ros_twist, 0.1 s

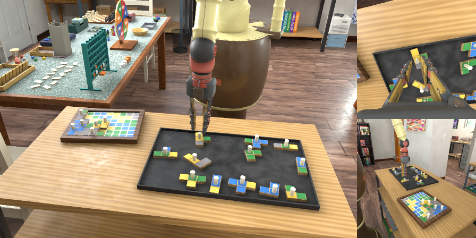R 528 63 71, 0 0 -100, -15 99 0, 28. Camera 1436 409 668, -78 -37 -51, -43 90 0

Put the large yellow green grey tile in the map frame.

twist: {linear: {x: 0.000, y: 0.005, z: -0.005}, angular: {x: 0.00, y: 0.00, z: 0.00}}
gripper: {position: 0.028}
